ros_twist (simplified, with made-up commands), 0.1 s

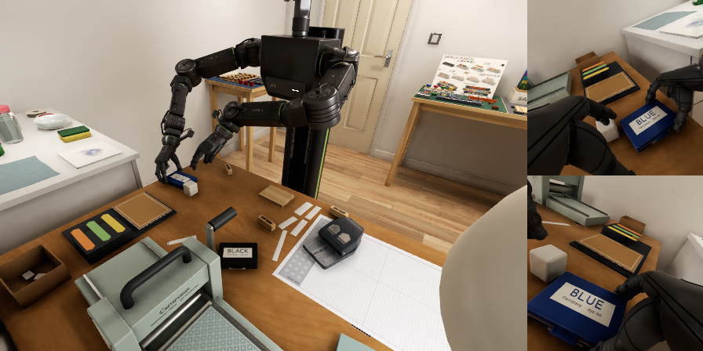R 594 -142 15, -1 36 -93, 98 18 6, 64, tips 14 4 106, 20 80 106, 5 80 106, -8 35 48, -18 35 43. L 522 -46 88, 4 -36 -93, -99 -11 0, 81, tips 13 9 103, 20 -88 105, 5 -88 105, -9 -34 55, -18 -32 50. Base. Camera 992 608 520, -66 -53 -53, -65 76 4

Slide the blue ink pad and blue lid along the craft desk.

right_twist: {linear: {x: -0.101, y: -0.018, z: 0.005}, angular: {x: -0.01, y: 0.00, z: -0.13}}
right_gripper: {position: 0.048}
right_thumb: {thumb_x: 0.000, thumb_y: 0.000, thumb_z: 0.000}
right_index: {index_x: 0.000, index_y: 0.000, index_z: 0.000}
right_middle: {middle_x: 0.000, middle_y: 0.000, middle_z: 0.000}
right_ring: {ring_x: 0.000, ring_y: 0.000, ring_z: 0.000}
right_little: {little_x: 0.000, little_y: 0.000, little_z: 0.000}
left_twist: {linear: {x: -0.003, y: -0.018, z: -0.057}, angular: {x: 0.00, y: 0.00, z: 0.00}}
left_gripper: {position: 0.081}
left_thumb: {thumb_x: 0.000, thumb_y: 0.000, thumb_z: 0.000}
left_index: {index_x: 0.000, index_y: 0.000, index_z: 0.000}
left_middle: {middle_x: 0.000, middle_y: 0.000, middle_z: 0.000}
left_ring: {ring_x: 0.000, ring_y: 0.000, ring_z: 0.000}
left_little: {little_x: 0.000, little_y: 0.000, little_z: 0.000}
cmd_vel: {linear: {x: 0.000, y: 0.000}, angular: {z: 0.00}}
